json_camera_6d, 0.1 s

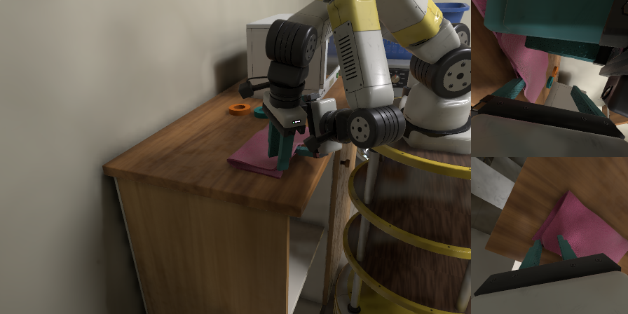R 96 2 796, -2 79 61, -33 -58 74, 40. L 138 -77 868, -43 -8 90, -19 -96 -18, 109. Camera 1306, -5 -89 -45
{"right": {"position": [0.096, 0.002, 0.796], "rotation": [-0.946, 0.186, -0.267, -0.325, -0.584, 0.743], "gripper": 0.040}, "left": {"position": [0.138, -0.077, 0.868], "rotation": [-0.881, 0.251, -0.400, -0.193, -0.964, -0.181], "gripper": 0.109}}

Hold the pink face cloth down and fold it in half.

{"right": {"position": [0.104, 0.006, 0.770], "rotation": [-0.945, 0.190, -0.266, -0.326, -0.495, 0.806], "gripper": 0.040}, "left": {"position": [0.138, -0.074, 0.870], "rotation": [-0.881, 0.254, -0.399, -0.197, -0.964, -0.177], "gripper": 0.110}}
